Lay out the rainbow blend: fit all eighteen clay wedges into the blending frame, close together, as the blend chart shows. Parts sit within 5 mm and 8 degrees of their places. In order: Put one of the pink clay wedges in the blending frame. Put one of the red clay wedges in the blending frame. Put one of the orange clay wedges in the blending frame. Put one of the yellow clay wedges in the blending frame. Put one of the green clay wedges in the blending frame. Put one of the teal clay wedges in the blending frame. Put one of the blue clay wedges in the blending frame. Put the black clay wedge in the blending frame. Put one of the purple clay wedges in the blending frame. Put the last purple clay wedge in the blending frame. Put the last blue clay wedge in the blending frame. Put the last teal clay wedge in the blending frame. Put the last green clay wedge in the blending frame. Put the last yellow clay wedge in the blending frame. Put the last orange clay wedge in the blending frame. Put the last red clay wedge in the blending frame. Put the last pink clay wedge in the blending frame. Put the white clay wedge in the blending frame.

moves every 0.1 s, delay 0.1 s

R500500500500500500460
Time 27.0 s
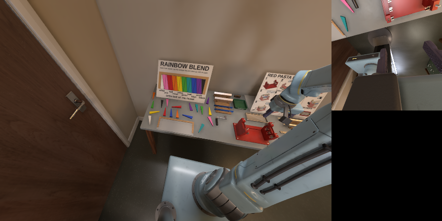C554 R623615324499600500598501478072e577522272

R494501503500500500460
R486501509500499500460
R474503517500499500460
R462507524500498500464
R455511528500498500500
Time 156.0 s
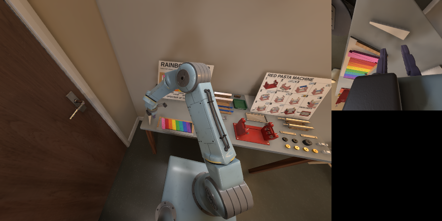C554 R479674361500600500432500574029e526563330

R491505516500453500500
R491504513500457500500
R493503510500466500500
R495502507500477500500
R498502504500489500500
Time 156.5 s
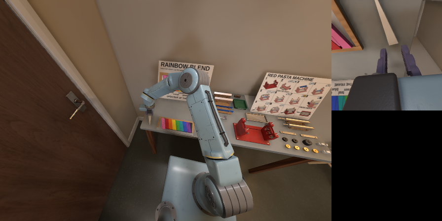C554 R474676368500600500400500506029e530573338

R499501502500496500500
hold
hold
hold
R500504499
R499509499
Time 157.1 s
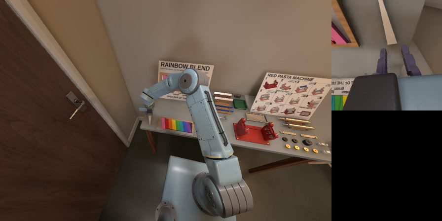C554 R474677369500600500400500499029e530575338

R499512500
R500511501
R499507500
R498504500
R498502500
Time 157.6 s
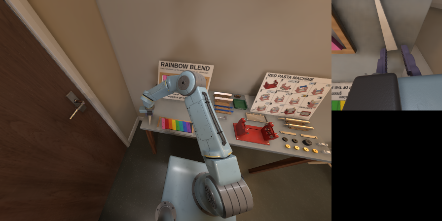C554 R473682369500600500400500499029e528578339

hold
hold
R500499500500500500471
hold
R500500500
hold
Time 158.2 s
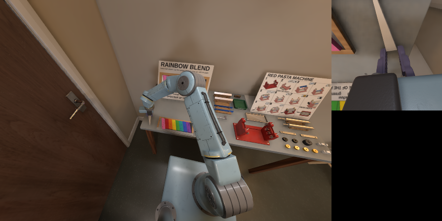C554 R473682369500600500400500499021e528579339

hold
hold
hold
hold
R500492500
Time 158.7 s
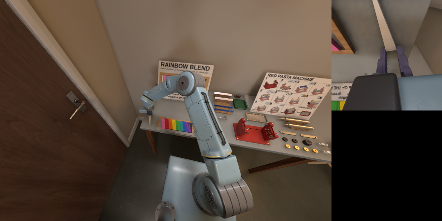C554 R473682369500600500400500499020e528579340

R500484499500502500500
R501484496500510500500
R503489493500521500500
R506492487499536500500e487475482
R508491483500548500500e474466471
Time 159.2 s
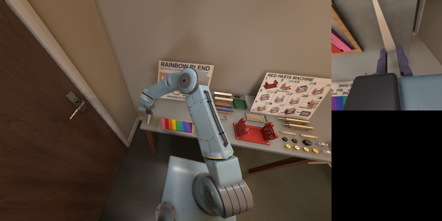C554 R474675366500600499405500531020e526570334

R508491482501553500500e475469471
R509494482501552500500
R509497482500553500500
R508498481500553500500
R509500481500554500500
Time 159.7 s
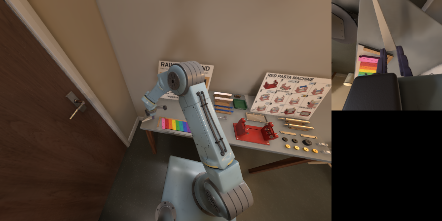C554 R479673357499600500466500594020e518559324

R509501480500554500500
R508502480500554500500
R508502480499554500500
R509503480499555500500
R509504481500554499500
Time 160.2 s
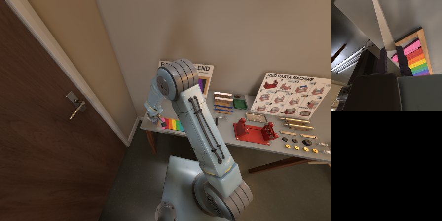C554 R484674345499600500571501571020e508552312

R509505480500554499500e481497481
R508505481500552500500e484498484
R507504485500543501500e489499488
R505503489499531500500e492499492
R503502493499518500500
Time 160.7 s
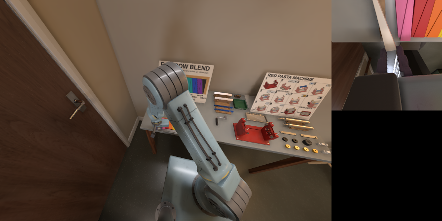C554 R488676337500600500600500496020e502551305

R501501497500508500500
hold
hold
R500504501500500500500
R500508503
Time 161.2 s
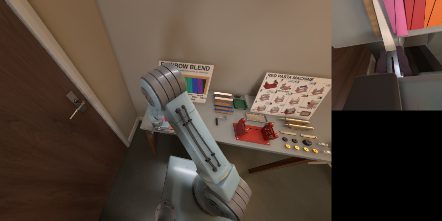C554 R488676335500600500599500485020e500551304

R500509505
R501508507
R501505511
R501502513
R501501510
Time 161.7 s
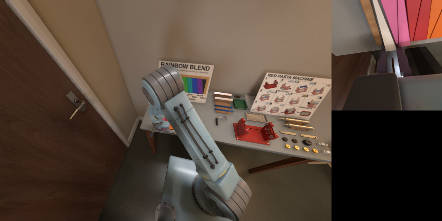C554 R489680340500600500599500484020e500555308

hold
R499500499
R499500497
R499500496
R499500497500500500510
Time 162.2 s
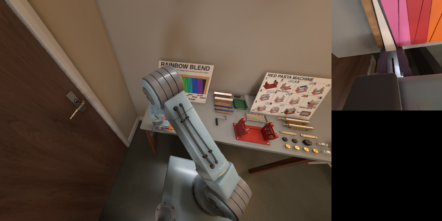C554 R489680340500600500599500484020e500555309

R500500499500500500507
hold
hold
hold
hold
R499500496
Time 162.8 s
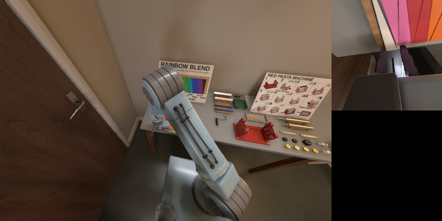C554 R489680340500600500599500484027e500555308

R499500493
R505500494500502500500
R511501498500503500500
R510501504
R505500509500501500500
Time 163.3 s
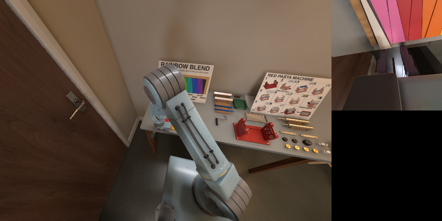C554 R491681338500600500598500482027e501554308

R502500508
R501500505
R500500500
R500500498
hold
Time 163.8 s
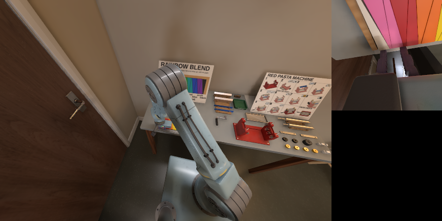C554 R492681340500600500598500481027e502555310

hold
hold
R499492499
R501485498500500500540
R510484499500500500540
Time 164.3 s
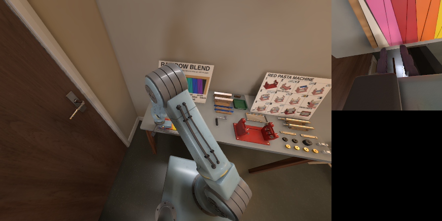C554 R492678340500600500598500481027e502554309

R521485500500500500540
R535481502500500500536
R547476502
R553475502
R553476501
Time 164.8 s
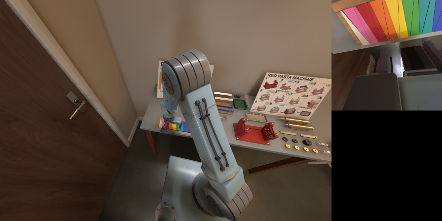C554 R509668340500600500598500481072e514544306

R553477501
R552479502
R552481502
R552483502
R552485502
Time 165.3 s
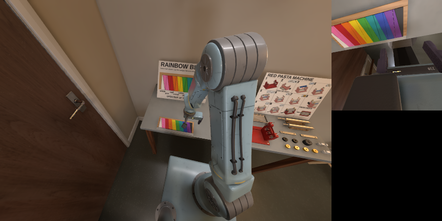C554 R538656341499600500598501481072e535534303

R551488501
R540492501
R528496501
R516498501
R507500501
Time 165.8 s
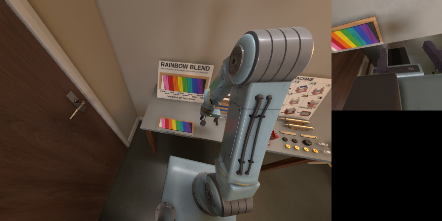C554 R560651342499600500598501481072e549531300

hold
R500500500
hold
hold
hold
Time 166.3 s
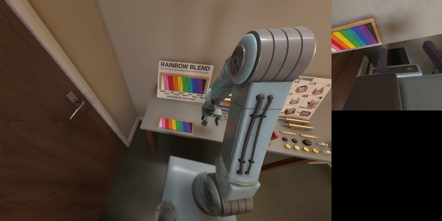C554 R561651342500600500598500481072e550531301

hold
hold
hold
hold
hold
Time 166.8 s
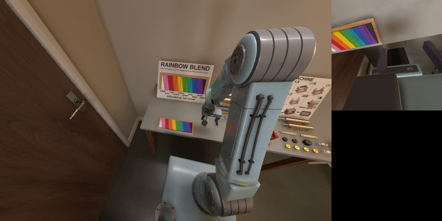C554 R561651342500600500598500481072e550531301

hold
hold
hold
hold
hold
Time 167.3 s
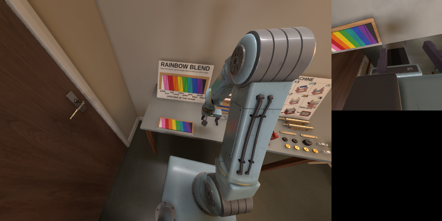C554 R561651342500600500598500481072e550531301

done
